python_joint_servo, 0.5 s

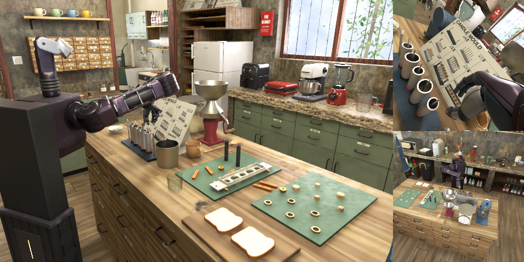R joints 118 46 -120 117 64 -65 86, 514 -150 1099, 0 2 -100, 99 -13 -1, 30, tips 15 17 105, 20 59 105, 5 59 105, -9 35 49, -18 34 44. Torso joints 741. Base. Camera -711 -875 1537, 88 34 -33, 35 -93 -1
arm.servo_j([2.055, 0.803, -2.102, 2.048, 1.125, -1.133, 1.504])
arm.gripper.move(0.030)
arm.move_thumb(0.015, 0.017, 0.105)
arm.move_index(0.020, 0.059, 0.105)
arm.move_middle(0.005, 0.059, 0.105)
arm.move_ring(-0.009, 0.035, 0.049)
arm.move_little(-0.018, 0.034, 0.044)
torso.move(0.741)
base.move(0.000, 0.000, 0.000)

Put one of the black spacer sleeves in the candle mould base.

arm.servo_j([2.037, 1.079, -2.129, 1.877, 1.125, -1.083, 1.235])
arm.move_thumb(0.013, 0.018, 0.105)
arm.move_index(0.019, 0.060, 0.105)
arm.move_middle(0.005, 0.060, 0.105)
arm.move_ring(-0.009, 0.034, 0.055)
arm.move_little(-0.017, 0.033, 0.049)
torso.move(0.742)
